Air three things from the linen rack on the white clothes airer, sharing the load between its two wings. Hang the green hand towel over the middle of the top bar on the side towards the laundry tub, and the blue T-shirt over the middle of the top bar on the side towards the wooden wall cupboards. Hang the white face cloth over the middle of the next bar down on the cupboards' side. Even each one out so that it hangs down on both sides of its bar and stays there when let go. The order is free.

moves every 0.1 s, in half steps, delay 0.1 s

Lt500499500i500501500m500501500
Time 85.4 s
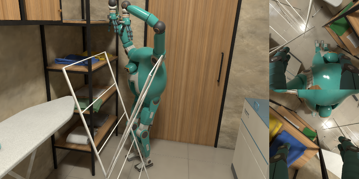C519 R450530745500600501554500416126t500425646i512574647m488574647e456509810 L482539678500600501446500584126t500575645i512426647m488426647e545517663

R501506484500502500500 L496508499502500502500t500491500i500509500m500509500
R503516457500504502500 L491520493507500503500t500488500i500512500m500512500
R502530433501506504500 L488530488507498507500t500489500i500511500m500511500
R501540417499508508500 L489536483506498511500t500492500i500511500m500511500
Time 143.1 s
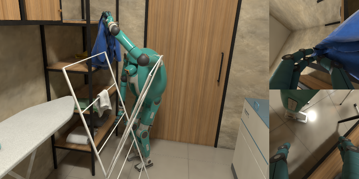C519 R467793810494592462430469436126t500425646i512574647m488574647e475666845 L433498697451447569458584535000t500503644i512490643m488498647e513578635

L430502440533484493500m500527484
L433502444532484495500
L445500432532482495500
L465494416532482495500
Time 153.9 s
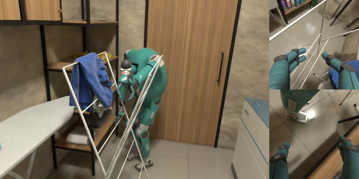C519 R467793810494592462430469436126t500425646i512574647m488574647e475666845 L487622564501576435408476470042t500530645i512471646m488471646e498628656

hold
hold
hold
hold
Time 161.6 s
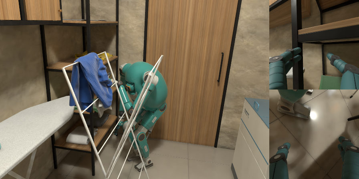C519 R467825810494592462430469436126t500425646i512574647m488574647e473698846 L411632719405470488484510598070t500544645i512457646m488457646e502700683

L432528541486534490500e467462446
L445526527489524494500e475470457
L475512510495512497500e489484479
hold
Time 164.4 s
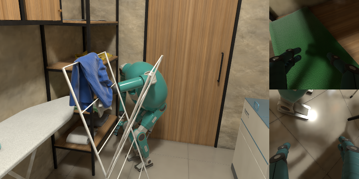C519 R467825810495592462430469436126t500425646i512574647m488574647e473698846 L389693745452584525557509582070t500544645i512457646m488457646e462642671

L519514493489496481500
L514510496492496485500
L508506497
hold
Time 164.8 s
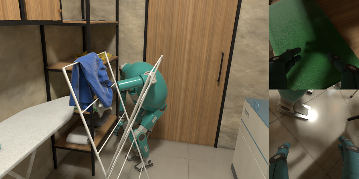C519 R467825810495592461430469436126t500425646i512574647m488574647e473698846 L392695744460590518556508583070t500544645i512457646m488457646e460641674

hold
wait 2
L500504500
L500510500
L498514500
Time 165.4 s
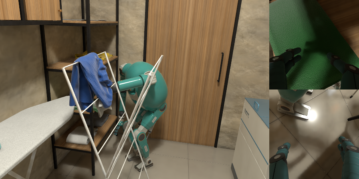C519 R467825810494592462430469436126t500425646i512574647m488574647e473698846 L392696744460590518556508583070t500544645i512457646m488457646e461641674

L498512500
L500512500
L500512500
L500512500
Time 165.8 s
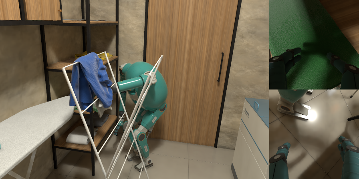C519 R467825810494592462430469436126t500425646i512574647m488574647e473698846 L392699744460590518556508583070t500544645i512457646m488457646e461643674

L500510500
L500510500
L500512500
L500512502
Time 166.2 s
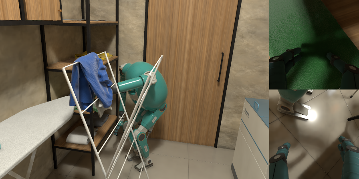C519 R467825810494592462430469436126t500425646i512574647m488574647e473698846 L392701744460590518556508583070t500544645i512457646m488457646e461644675

L500512500
L500512500
L500512500
L500510500
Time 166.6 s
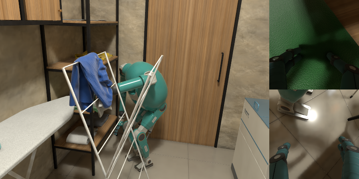C519 R467825810494592462430469436126t500425646i512574647m488574647e473698846 L392704744460590519556508583070t500544645i512457646m488457646e461645675

L500512500
L500514500
L500514500e497498505
L500498500e500498500
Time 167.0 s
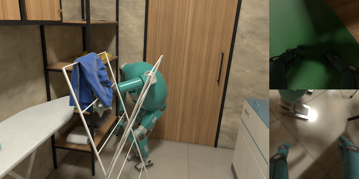C519 R467825810494592462430469436126t500425646i512574647m488574647e473698846 L392705744460590519556507583069t500543645i512457646m488457646e461647675

Lt500502501m500501501
hold
hold
hold
hold
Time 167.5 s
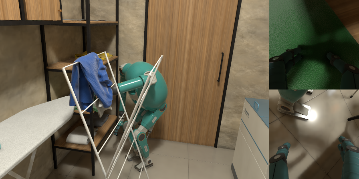C519 R467825810494592462430469436126t500425646i512574647m488574647e473698846 L392704744460590519556507583069t500544646i512457646m488457647e461646675

Lt500496500i500505500m500505500
L500504498
L500506498t500496500
Lt500495500i500505501m500505500
Li500505501
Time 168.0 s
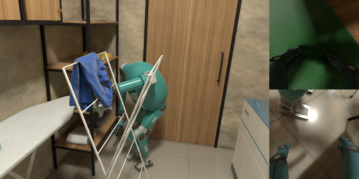C519 R467825810494592462430469436126t500425646i512574647m488574647e473698846 L392705744460590519556507583065t500542646i512462646m488459647e461646675

L500506500t500495500i500505500
Lt500495500i500505500m500505500
Lt500495500i500506500
Lt500495500i500505500
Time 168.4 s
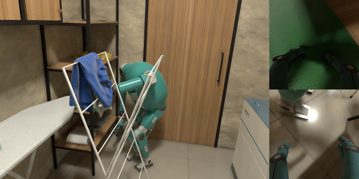C519 R467825810494592462430469436126t500425646i512574647m488574647e473698846 L392705744460590519556508583057t500538646i512468647m488460647e461646675

L500508498t500495500i500506500m500500499
Lt500494500i500506500
L500506500i500506500
Lt500494499i500506499
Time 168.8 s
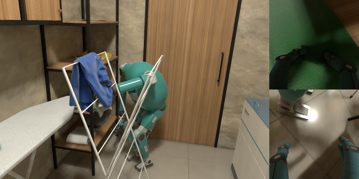C519 R467825810494592462430469436126t500425646i512574647m488574647e473698846 L392705744460590519556507583051t500535646i512474647m488459646e461647675

Lt500494500i500506500m500500501
Lt500494500i500505500
L499508496t500495500i500505500
Lt500494500i500505500
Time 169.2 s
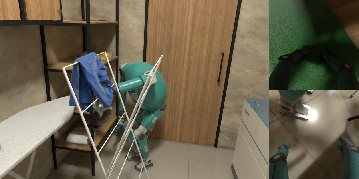C519 R467825810494592462430469436126t500425646i512574647m488574647e473698846 L392705744460590519556507583043t500530646i512481647m488458647e461647675

Lt500494500i500505500
Lt500494500i500505500
Lt500493500i500506500
Lt500493500i500506500
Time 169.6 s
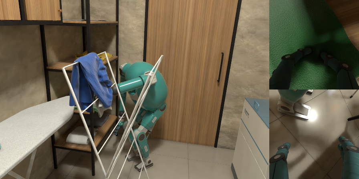C519 R467825810494592462430469436126t500425646i512574647m488574647e473698846 L392705744460590519556507583037t500526646i512485647m488458647e461647675

Lt500493499i500506500
Lt500493499i500506500
Lt500493499i500506499
Lt500494499i500507499
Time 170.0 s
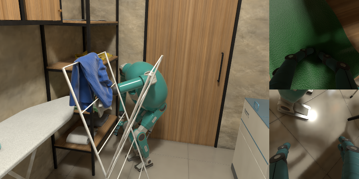C519 R467825810494592462430469436126t500425646i512574647m488574647e473698846 L392705744460590519556508583028t500520646i512491647m488458647e461647675

Lt500494500i500507500
L500506498500498498500t500494500i500506500
Lt500497500
Lt500486494i500512494m500512499
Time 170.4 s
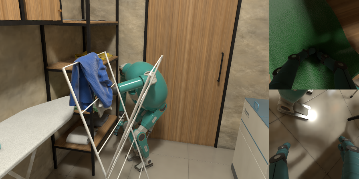C519 R467825810494592462430469436126t500425646i512574647m488574647e473698846 L392705744460590518555508583022t500516647i512496648m488458647e461647675

Lt500474486i500521488m500523496
L500508498t500467479i500527483m500530493
Lt500468480i500527483m500526493
Li500528483m500518495
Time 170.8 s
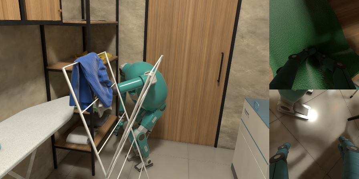C519 R467825810494592462430469436126t500425646i512574647m488574647e473698846 L392705744460590518555508583007t500510644i512497647m488476644e461647675

Lt500470481m500512497
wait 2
L496480499500500500500t500470481
L492456499500500502500
L506444501498502500500
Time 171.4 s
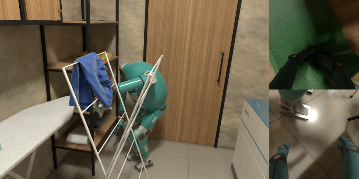C519 R467825810494592462430469436126t500425646i512574647m488574647e473698846 L392704744460590518555508583003t500509644i512496647m488481643e461646675

L531446501493504497500t500470481
L563472500487508494500m500509497
L585496501483510493500e503480481
L593498500480512491500e501478484
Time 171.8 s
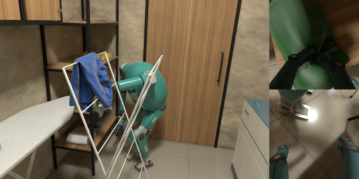C519 R467825810494592462430469436126t500425646i512574647m488574647e473698846 L401694744463592514559512580002t500508644i512496648m488482643e461639672

L593484500480512491500t500470481e498472490
L595474497480510491500e497468494
L592468496480510491500
L590466492480510491500m500509497
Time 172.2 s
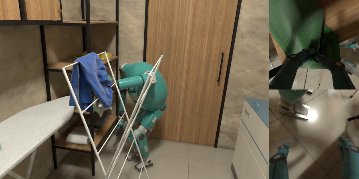C519 R467825810494592461430469436126t500425646i512574647m488574647e473698846 L421690743468595503566520573002t500507644i512495648m488482643e461633670

L588464490479510493500
L585468487481508495500
L578470484483506497500m500510497
L568472483485506496500e497458509
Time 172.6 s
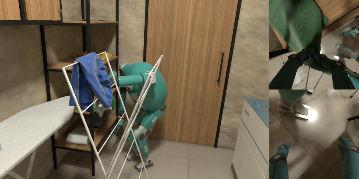C519 R467825810494592461430469436126t500425646i512574647m488574647e473698846 L438684741472596493571526566002t500507644i512495648m488482643e460628671

L560476484487506496500e499438508
L548482486488504498500e499446506
L537488490491504497500
L521494495495502497500
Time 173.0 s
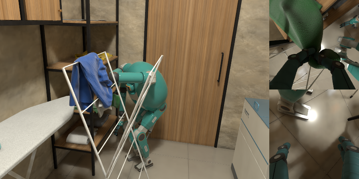C519 R467825810495592462430469436126t500425646i512574647m488574647e473698846 L452678737472595484574532559001t500507644i512495648m488483643e460617673

L508496497498500498500
hold
hold
hold
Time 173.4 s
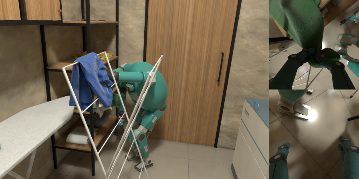C519 R467825810495592462430469436126t500425646i512574647m488574647e473698846 L454677736473595483575532559001t500507644i512495648m488483643e460617673

hold
R498498500 L500498502
R496488499e500488502 L500486502e500500502
R495474497e500474500 L500470500498500502500e504490499
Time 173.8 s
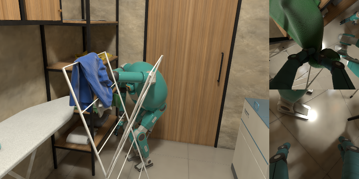C519 R467825810495592461430469436126t500425646i512574647m488574647e473697846 L454677736473595483575532559001t500507644i512495648m488483643e460617673

R495460497498500502500e498462500 L500458498e508476499
R495450497e501452508 L500448500e510466498
R493446497e502450512 L500444500e512460500
R493450497e501452508 L500448500e512458500
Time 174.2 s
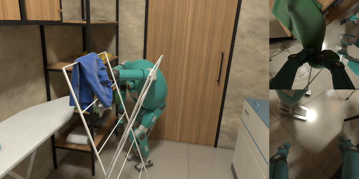C519 R465817809493592461430468436126t500425646i512574647m488574647e473690847 L453668736472594482574533558001t500507644i512495648m488483643e461612673

R498456498500500500500e500456502 L500454500498500502500e514458500
R497458496e499460496 L500458500e514458500
R497460496e499460494 L500460500e518456499
R500462498500500500500e501460492 L500460500e520456499
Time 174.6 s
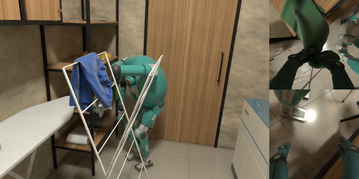C519 R464807808493592461431467436126t500425646i512574647m488574647e473680848 L453658736471594481574534558001t500507644i512495648m488483643e464603673

R500460502e501458496 L500458500e524456498
R500458502e502458498 L500458502e526458498
R505460503500500500500e504460497 L500462502e530462499
R511468506e507464491 L500472500e534468499
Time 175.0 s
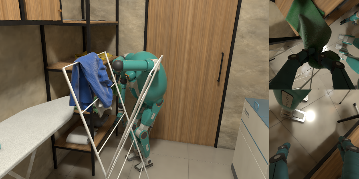C519 R464798808493592461431467436126t500425646i512574647m488574647e473671847 L453648736471594481574534558001t500507644i512495648m488483643e469593673

R516480510502500498500e507472483 L502484500502500498500e534480497
R518494511503500495500 L502500500503500495500e522504497
Le506514497
R505502503
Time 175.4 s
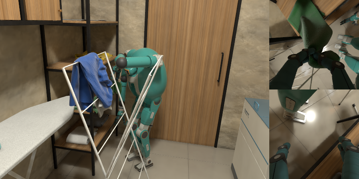C519 R467793810495592462430469436126t500425646i512574647m488574647e475666845 L454645736473595483575531559001t500507644i512495648m488483643e475590672

hold
hold
hold
L491482481499502506500e508460485
